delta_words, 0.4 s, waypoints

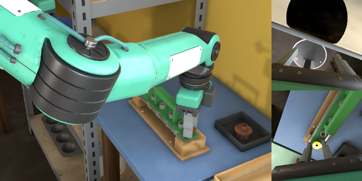R 126 602 769, 1 100 1, 37 -1 93, 29. L -253 509 1043, 0 100 0, 62 0 -78, 110. Base. Camera 666, 0 55 84, 100 0 0

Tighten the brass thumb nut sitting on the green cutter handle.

R right 1 ccw 56 L tipaway 0
